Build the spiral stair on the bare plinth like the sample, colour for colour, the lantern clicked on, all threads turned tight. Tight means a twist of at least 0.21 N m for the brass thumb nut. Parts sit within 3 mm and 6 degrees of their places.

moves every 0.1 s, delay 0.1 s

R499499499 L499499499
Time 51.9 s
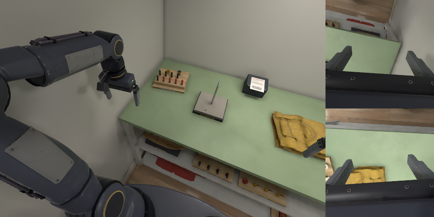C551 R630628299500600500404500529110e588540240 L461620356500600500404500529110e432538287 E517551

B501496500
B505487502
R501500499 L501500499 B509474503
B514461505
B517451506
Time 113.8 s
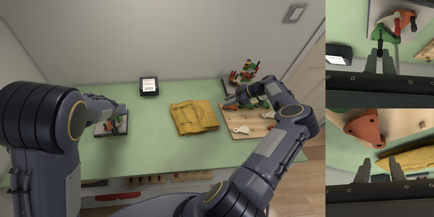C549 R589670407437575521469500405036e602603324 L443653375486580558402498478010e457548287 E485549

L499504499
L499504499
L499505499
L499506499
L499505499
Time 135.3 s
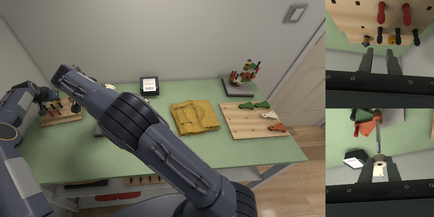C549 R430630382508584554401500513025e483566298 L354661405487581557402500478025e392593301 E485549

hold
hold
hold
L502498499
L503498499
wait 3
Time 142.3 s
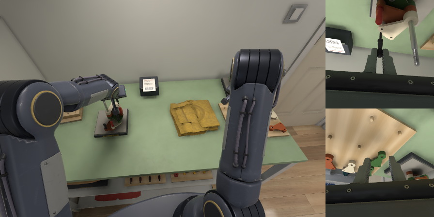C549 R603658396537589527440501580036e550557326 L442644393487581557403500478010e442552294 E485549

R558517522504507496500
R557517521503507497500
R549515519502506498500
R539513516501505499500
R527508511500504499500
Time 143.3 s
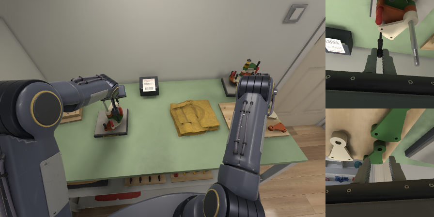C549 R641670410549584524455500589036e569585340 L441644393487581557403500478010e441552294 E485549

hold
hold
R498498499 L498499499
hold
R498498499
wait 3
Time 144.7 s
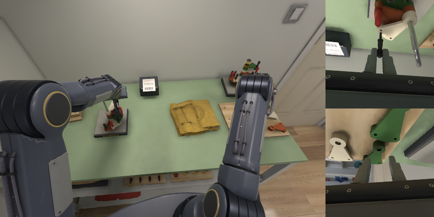C549 R640670410549584525455500589036e569585340 L442645393483581557403495478010e445553295 E485549

L498505499
L499505499
L499505499
L500506498
L500506498
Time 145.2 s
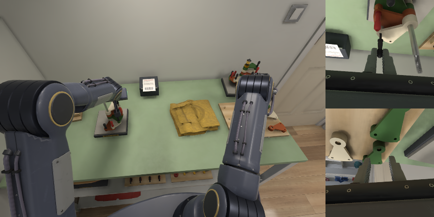C549 R640670410549584525455500589036e569585340 L441648393483581557403495477010e446554296 E485549

L499505499
L499504499
L499504499
L499504499
L499503499
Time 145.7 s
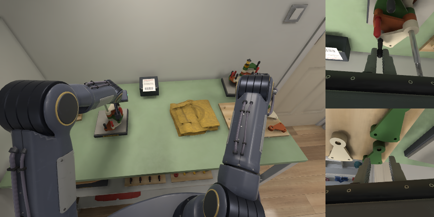C549 R640670410549584525455500589036e569585340 L441651393483581557403495478010e447555297 E485549

hold
hold
R499502499 L499500498500500500515
R499507500
R500515500
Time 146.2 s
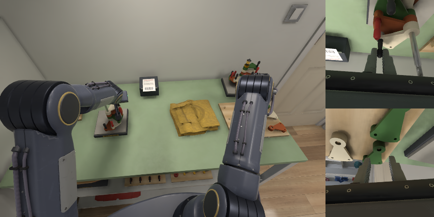C549 R640671410549584525455500589036e569585340 L441652393483581557403495478010e447555298 E485549

R500519499
R499517499 L500499499
R499510499500500500481
R499504499
hold
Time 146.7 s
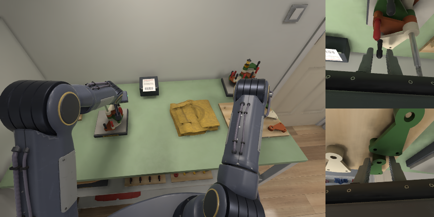C549 R640679410549584524455500589036e569591342 L441652392483581557403495478025e447555298 E485549

hold
hold
hold
hold
L500495496500500499500
R499497499 L500489493500500498500
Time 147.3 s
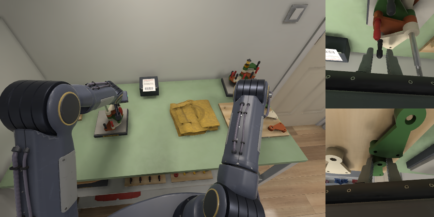C549 R640679410549584524455500589025e569591342 L441652392483581557403495478025e447555298 E485549

R499492499 L497481493501499497500
R499486499 L490476499500499496500
R495476498500498500500 L476478517499498497500
R486469498500497500500 L462481534498496498500
R466472496500493500500 L455484543497496499500
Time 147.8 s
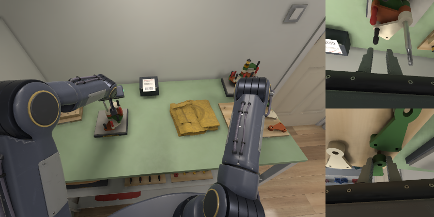C549 R640674410548584525454500589025e568587341 L437643394486581556403499476025e439553295 E485549

R447482492499489501500 L452485542497496499500
R435486490498486502500 L446488533497495499500
R432487489497485504500 L441491524497495498500
R430488489496485506500 L436494514496495498500
R430488489494485507500 L433498505496494499500
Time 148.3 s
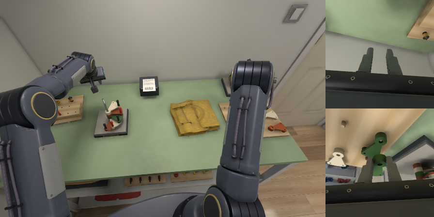C549 R614664407541586532438500578025e557568334 L412637413483585549405500468025e425569307 E485549

R431488489492486508500 L435505495497494499500
R431488488490486508500 L438512488497495499500
R431488487490485508500 L444522478497496499500
R430488487490485508500 L451530470498496499500
R432487488490485506500 L457535464498496499500
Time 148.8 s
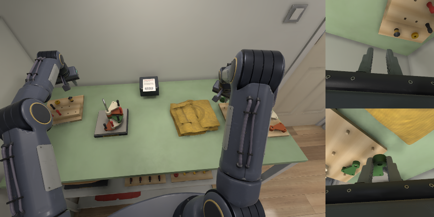C549 R578659401521594527419501559025e551556324 L379642410482589541409500460025e412583310 E485549

R432487488491485505500 L460535464498496499500
R432487489493486504500 L466531468498497499500
R432487488495486503500 L472525473498498499500
R433487489497485501500 L481516481
R434488489500485500500 L489510488499499500500
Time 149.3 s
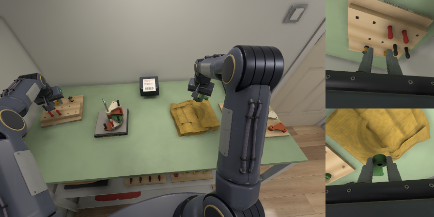C549 R543652396507598517407500536025e544551320 L360659394481591537411500454025e400582303 E485549

R435487490503485500500 L496504495
R434487491506485500500
R433486492508485499500
R435486492509486499500
R433486492511485500500
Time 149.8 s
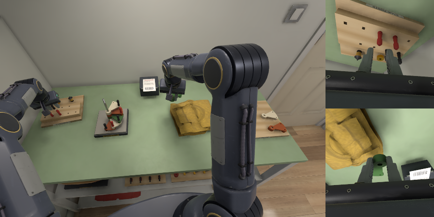C549 R508646391503597525400500509025e532548314 L356662391481591536411500454025e398582302 E485549

R434486492512485501500
R433486492513486502500
R432485492513485502500
R432485492511485502500
R434486491509485502500
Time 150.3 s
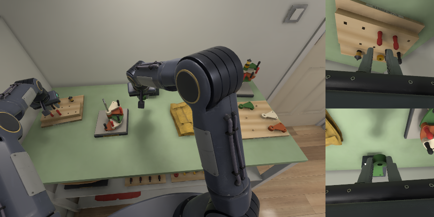C549 R473639388493589544401500483025e518547307 L357662391481591536411500454025e399582302 E485549

R434486491507486503500
R436486490505486502500
R447489491502488501500
R457491492501490501500
R470493495500493501500
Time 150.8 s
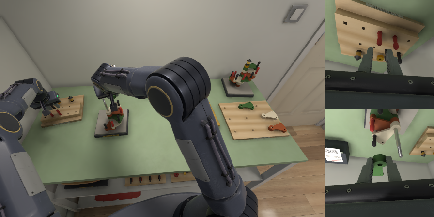C549 R440632383479584550409501459025e506552305 L357662391481591536411500454025e399582302 E485549

R480495496500495501500 L501498499
R490497498 Le496503499
hold
hold
hold
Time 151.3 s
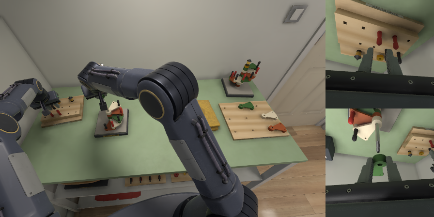C549 R430630382474584548412500453025e502555307 L356662391481591536411500454025e398583301 E485549

hold
hold
R502499499 L502499500
R503499499 L503498500
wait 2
R502500499
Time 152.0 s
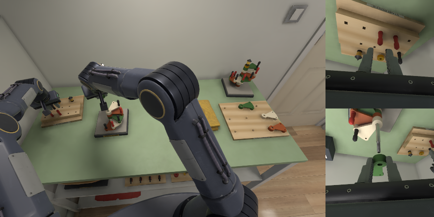C549 R430630382474584548412500453025e503554307 L357662391481591536411500454025e398583301 E485549

hold
R502500499
R501502499500502500500
R501506499500504500500
R501511499500504500500
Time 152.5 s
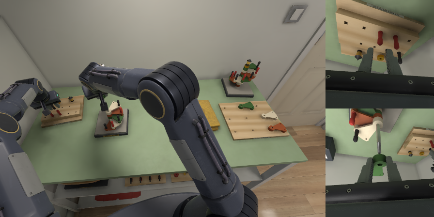C549 R430631382475584548411500453025e502555306 L357662391481591536411500454025e398583301 E485549

R502515499
R502517499500501500500
R502517499
R501517500
R501519499
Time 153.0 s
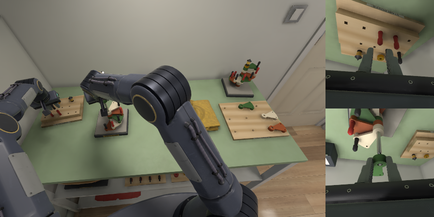C549 R430639382477584549410500457025e499557306 L357662391481591536411500454025e398583301 E485549

R501522499
R501527499
R501527500
R501523500
R501516500
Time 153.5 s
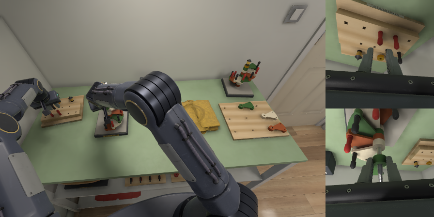C549 R430651382477584549410500457025e494561308 L357662391481591536411500454025e398583301 E485549

R501509499
hold
R501500499
hold
hold
R501499499500500500511 L501502499
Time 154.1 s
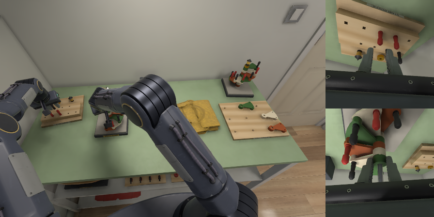C549 R430656382477584549410500457025e493563308 L357662391481591536411500454025e398583301 E485549

L501507499
L501513499
L502517499
L502515499
R502499500 L501510499500500500482
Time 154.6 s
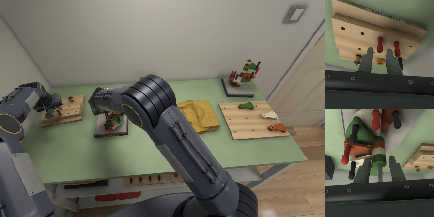C549 R430656382477584549410500457036e493563308 L357668391481591536411500454025e398585302 E485549

hold
hold
hold
hold
hold
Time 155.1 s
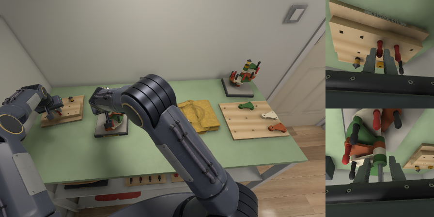C549 R430656382477584549410500457036e493563308 L357670391481591536411500454011e397586303 E485549

R501499499
R502494496
R504488493
R508477486 L502494499501500500490
R515471482500501500500 L502487499
R534478485500506500500 L501477499
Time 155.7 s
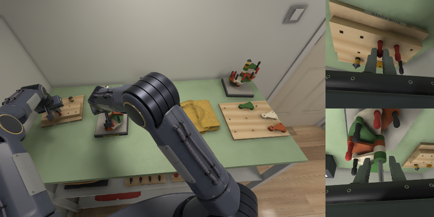C549 R432651379477584549410500457036e495559306 L357669391481591536411500454011e397586302 E485549

R555493491499511499500 L502468500
R568504496496513499500 L509459501
R569507497494514498500 L519454501
R573509498492515498500 L536459502
R569509496490515498500 L550471503
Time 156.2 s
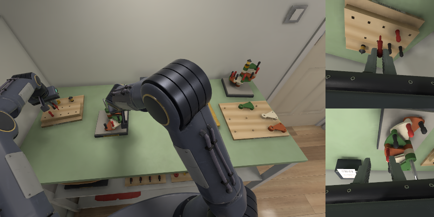C549 R458648375487587548404500474036e507548299 L360652391481591537411500454010e400577300 E485549

R571510496488515498500 L561482504
R569509496488514498500 L563488504
R570509495488514499500 L566491505
R570509495488515500500 L565491505
R570509495489515500500 L565492504
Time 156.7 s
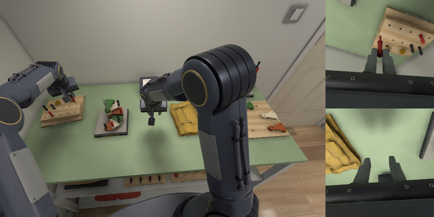C549 R493653373500595532400500499036e524544304 L389643394481591537411500454010e414564299 E485549

R569508496491515500500 L564492504
R567508496494514501500 L562492504
R567508497496514501500 L559493504
R569508498498515500500 L553494504
R568508498501515499500 L541497503
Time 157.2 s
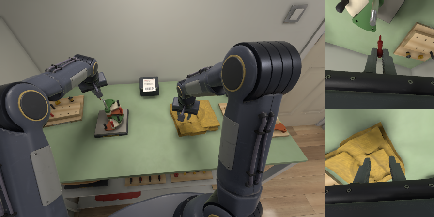C549 R529657371504598518403500525036e541543307 L422639396481591536411500453010e431560300 E485549

R567508498504515498500 L524502501
R569507499506514497500 L511507499
R567506500507514496500 L502506499
R568506500508514495500
R569507500509515493500
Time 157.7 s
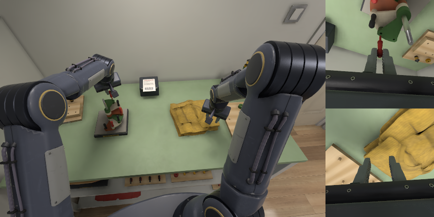C549 R564662371512597522413500550036e551544308 L434640397481591536411500453010e437560302 E485549

R571507500510515492500
R568506500510514492500
R570506499509515492500
R571506498508515492500
R569506498506514493500
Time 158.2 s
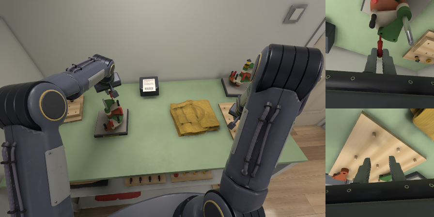C549 R601666371531590531429500571036e556549314 L434640397481591536411500454010e437560302 E485549

R569506498505514494500
R565506498503514495500
R555506497502512497500
R543504498501509499500
R530502498500507500500
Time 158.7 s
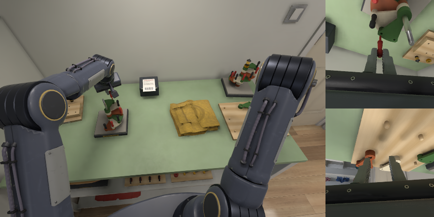C549 R634670370547584528448500586036e568559322 L433640397481591536411500454010e437560302 E485549

R521501498500505500500
R509500499
R503499499
hold
hold
